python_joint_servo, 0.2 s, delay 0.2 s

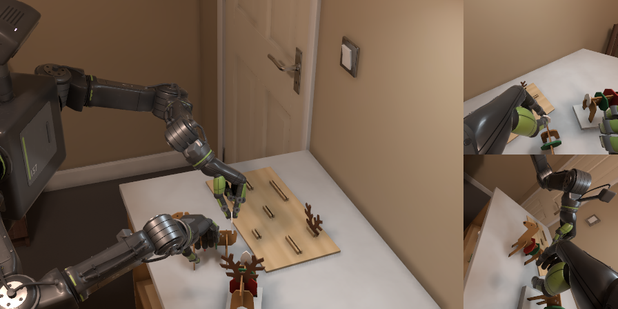R joints 62 47 -58 97 103 -58 -56, 505 -112 937, 24 24 -94, 0 97 25, 22, tips 15 28 124, 21 65 125, 4 65 125, -12 66 122, -28 68 109. L joints 72 27 -71 104 37 -82 99, 558 24 952, 16 -39 -91, -94 -33 -2, 0, tips 15 -38 124, 17 -51 126, 6 -44 66, -10 -41 59, -21 -41 53. Torso joints 383. Base. Camera 793 -1266 1947, -15 83 -53, 98 19 1
right.servo_j([1.080, 0.826, -1.013, 1.698, 1.804, -1.018, -0.984])
right.gripper.move(0.022)
right.move_thumb(0.015, 0.028, 0.124)
right.move_index(0.021, 0.065, 0.125)
right.move_middle(0.004, 0.065, 0.125)
right.move_ring(-0.012, 0.066, 0.122)
right.move_little(-0.028, 0.068, 0.109)
left.servo_j([1.257, 0.473, -1.244, 1.816, 0.650, -1.431, 1.721])
left.gripper.move(0.000)
left.move_thumb(0.015, -0.038, 0.124)
left.move_index(0.017, -0.051, 0.126)
left.move_middle(0.006, -0.044, 0.066)
left.move_ring(-0.010, -0.041, 0.059)
left.move_little(-0.021, -0.041, 0.053)
torso.move(0.383)
base.move(0.000, 0.000, 0.000)

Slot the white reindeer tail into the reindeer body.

right.move_thumb(0.016, 0.029, 0.124)
left.servo_j([1.245, 0.469, -1.246, 1.800, 0.643, -1.423, 1.723])
left.move_thumb(0.016, -0.044, 0.122)
left.move_index(0.018, -0.045, 0.124)
